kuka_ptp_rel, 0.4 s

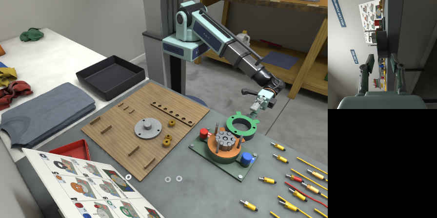R joints 11 71 77 78 -94 -80 19, 620 -340 16, 0 -100 0, 0 0 -100, 44. Torso joints 546. Camera 762 -977 581, -53 51 -68, 73 68 -6

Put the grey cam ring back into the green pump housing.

PTP_REL {A1 1.66, A2 0.07, A3 1.4, A4 1.4, A5 -0.54, A6 1.57, A7 0.02}
